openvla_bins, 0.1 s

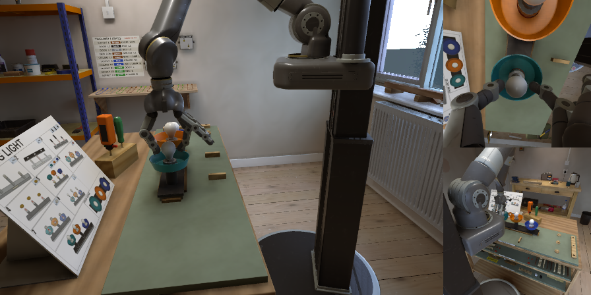R -162 -5 896, 4 93 36, 98 -11 18, 49, tips 0 -38 176, 30 124 157, 0 35 178, -30 124 157. Base. Camera 476, -3 -93 -35

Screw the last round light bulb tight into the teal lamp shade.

128 128 128 128 128 128 72 128 132 128 128 128 128 128 124 128 128 128 128 128 128 128
